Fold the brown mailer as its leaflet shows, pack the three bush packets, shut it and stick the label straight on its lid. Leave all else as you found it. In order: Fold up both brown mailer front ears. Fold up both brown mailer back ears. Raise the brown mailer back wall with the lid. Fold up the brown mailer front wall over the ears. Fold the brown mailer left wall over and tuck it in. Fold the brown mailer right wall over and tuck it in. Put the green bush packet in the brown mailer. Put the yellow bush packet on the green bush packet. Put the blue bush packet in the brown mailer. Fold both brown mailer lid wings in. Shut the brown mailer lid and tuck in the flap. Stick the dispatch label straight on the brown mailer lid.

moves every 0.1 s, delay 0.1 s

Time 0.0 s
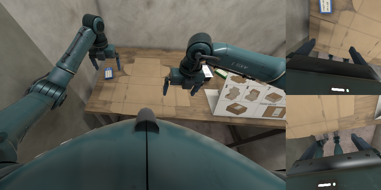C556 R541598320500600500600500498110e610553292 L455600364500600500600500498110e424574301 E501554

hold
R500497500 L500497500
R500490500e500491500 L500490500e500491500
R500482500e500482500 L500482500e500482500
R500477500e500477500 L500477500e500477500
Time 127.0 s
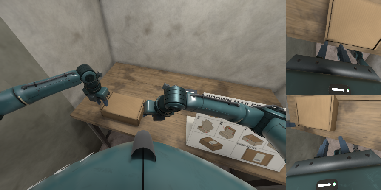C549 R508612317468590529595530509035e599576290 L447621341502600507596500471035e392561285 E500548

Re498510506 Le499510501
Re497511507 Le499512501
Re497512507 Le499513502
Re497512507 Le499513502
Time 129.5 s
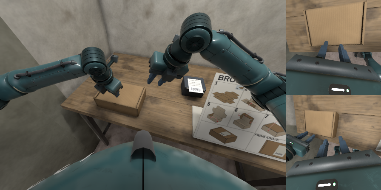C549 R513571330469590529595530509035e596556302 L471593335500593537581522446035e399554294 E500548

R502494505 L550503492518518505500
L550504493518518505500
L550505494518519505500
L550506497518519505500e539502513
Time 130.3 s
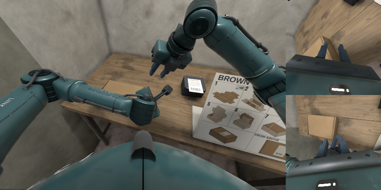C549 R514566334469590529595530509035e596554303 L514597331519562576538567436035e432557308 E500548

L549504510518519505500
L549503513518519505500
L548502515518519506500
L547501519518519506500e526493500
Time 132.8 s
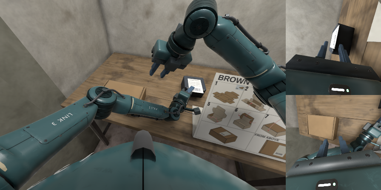C549 R514566334469590529595530509035e596554303 L570608356565507576498600493035e469569302 E500548

L501500501
hold
hold
L500500500500500500465
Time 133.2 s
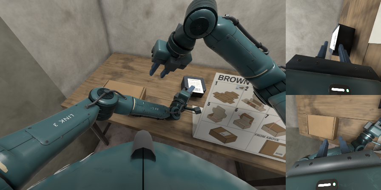C549 R514566334469590529595530509035e596554303 L571608357565506576499600493035e470569301 E500548

hold
hold
hold
hold
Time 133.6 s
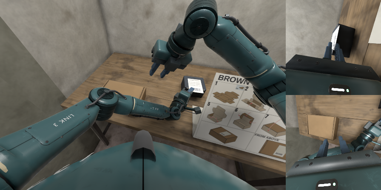C549 R514566334469590529595530509035e596554303 L571608357565506575499600493006e470569301 E500548

hold
L500498500
L500496500
L500494500
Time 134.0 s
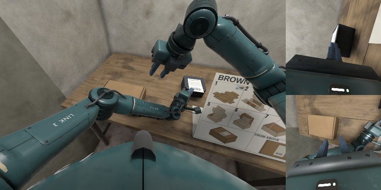C549 R514566334469590529595530509035e596554303 L571608357565506576499600493000e470569301 E500548

L500493500
L497485497501500501500
L493472493502500503500
L494472493501500503500e488477512
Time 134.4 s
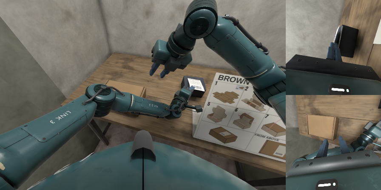C549 R514566334469590529595530509035e596554303 L570603356565506576498600494000e468567303 E500548

L497485497
hold
hold
hold
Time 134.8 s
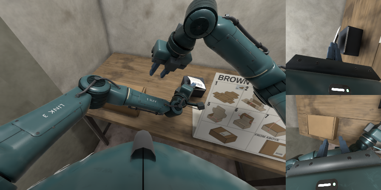C549 R514566334469590529595530509035e596554303 L568597355565507576496600494000e465561306 E500548

hold
hold
hold
L501500501
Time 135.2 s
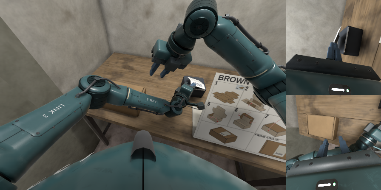C549 R514566334469590529595530509035e596554303 L568597355565507576496600494000e465561306 E500548

hold
L500500500
hold
L496499500
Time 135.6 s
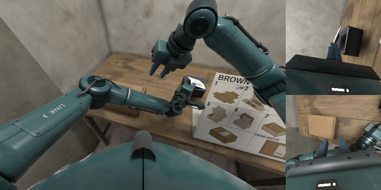C549 R514566334469590529595530509035e596554303 L569597355565507576496600494000e465561306 E500548

L481493498500501500500
L463486496
L452486494499502500500e450483511
L449490493e448484507
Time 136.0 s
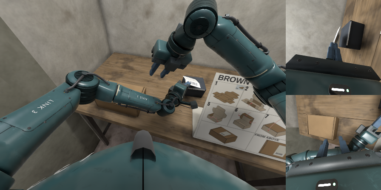C549 R514566334469590529595530509035e596554303 L558593353566507575496600494000e456559308 E500548

L449492493499502500500e450485503
L448493492e447488498
L448493492499501500500e448488494
L448495492499502499500e449488490
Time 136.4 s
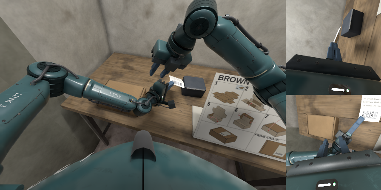C549 R514566334469590529595530509035e596554303 L535590350567509573495600492000e434552310 E500548

L448496492
R498502502499500500495 L447497492
R488512511495504499500 L447498492500501500500e449493476
R477523521491508498500 L447499493500502500500e450493471
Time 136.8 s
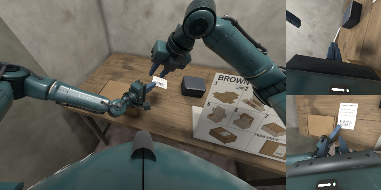C549 R513567335469591528595530508030e595554303 L513589346569509572496600491000e412548303 E500548

R472528526490509498500 L447502494500502499500e453496467
R471528526489509498500 L447504494e456499463
R472527526489510498500 L448507494500501499500e461501461
R472527526490510498500 L448510495e465500460
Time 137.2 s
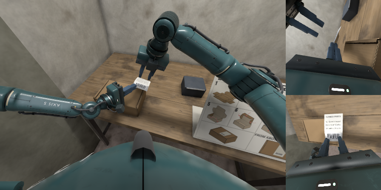C549 R501579346475595517596526491030e581556308 L490589343570508571497600491000e392546289 E500548

R472528526490510498500 L449514496500501499500e470505459
R474526524490509498500 L454516498e476509462
R484516515494506499500 L471512499500501500500
L490504500
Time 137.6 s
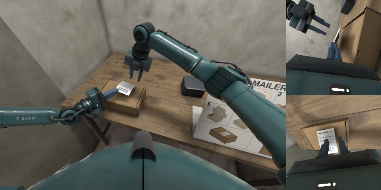C549 R490590356480598505594520474030e563555311 L470595341571508570498600491000e379548272 E500548

R501500501
hold
hold
hold
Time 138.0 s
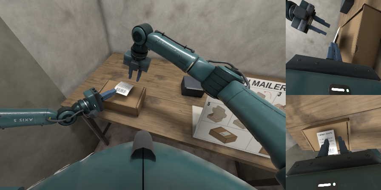C549 R490590356480598506594521473030e561555311 L469595341571508570498600491000e378548270 E500548

L500499500
L500499501
hold
hold
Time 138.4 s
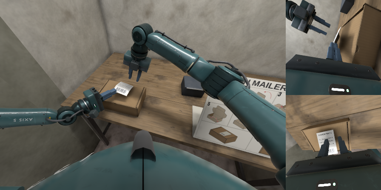C549 R490590356480598506594521473030e561555311 L469595342571508570498600491000e378548270 E500548

hold
R494508501499500498500 L499506500
R488515502499499496500 L499512500
R484519503498499495500 L498515501499500500500
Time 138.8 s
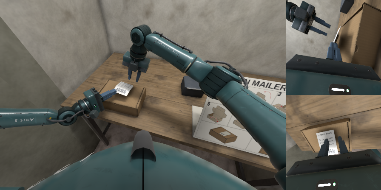C549 R488592357482598505595519473030e559555311 L469597342571508570498600491000e378549270 E500548

R485518503498500495500 L499513500
R486519502499500495500 L500512500498500501500
R487519502499499495500 L500510500
R489520502499499495500 L500507500
